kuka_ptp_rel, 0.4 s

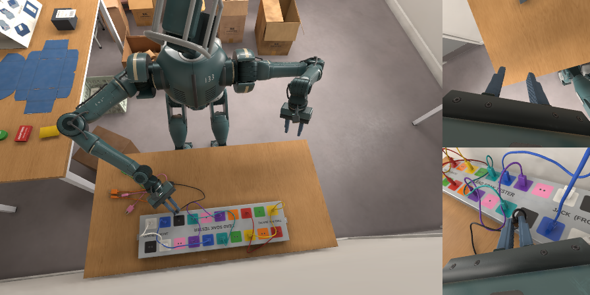R joints 93 48 -117 105 -142 19 56, 565 -121 90, 62 52 -59, 64 -77 1, 11. L joints 135 98 -103 136 -90 105 1, 315 397 257, 34 12 -93, -52 -80 -30, 42. Torso joints 309. Base. Camera 711 19 1045, -40 8 -91, 10 99 4

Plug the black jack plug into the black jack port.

R: PTP_REL {A1 -0.21, A2 -0.79, A3 0.19, A4 -1.92, A5 0.31, A6 -1.25, A7 -0.43}
R: GRIP(0.0)
L: PTP_REL {A1 0.02, A2 -0.09, A3 0.01, A4 -0.07, A5 0.04, A6 0.02, A7 0.02}
